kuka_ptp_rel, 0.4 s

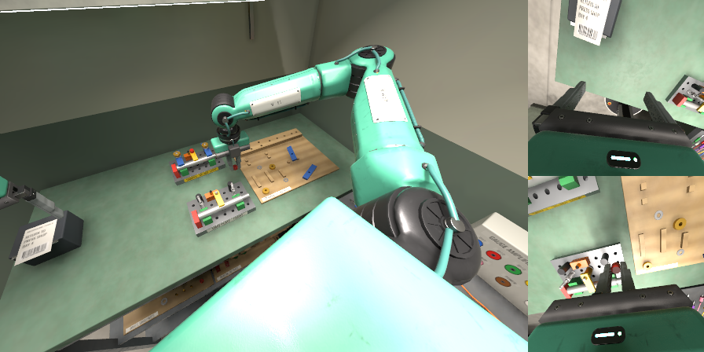R joints 108 52 -113 115 -84 78 -106, 524 -257 997, 0 -1 -100, -25 -97 1, 16. L joints 98 48 -87 105 -83 97 -123, 566 237 1094, 0 0 -100, 0 -100 0, 110. Torso joints 656. Base. Head -40 48. Camera 116 -51 1444, 51 -43 -75, -64 -77 0

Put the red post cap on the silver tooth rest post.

R: PTP_REL {A1 -2.38, A2 -9.94, A3 1.66, A4 1.40, A5 -0.60, A6 -2.24, A7 8.83}
R: GRIP(0.3)
L: PTP_REL {A1 -0.02, A2 -0.01, A3 -0.02, A4 0.07, A5 -0.03, A6 -0.03, A7 0.08}
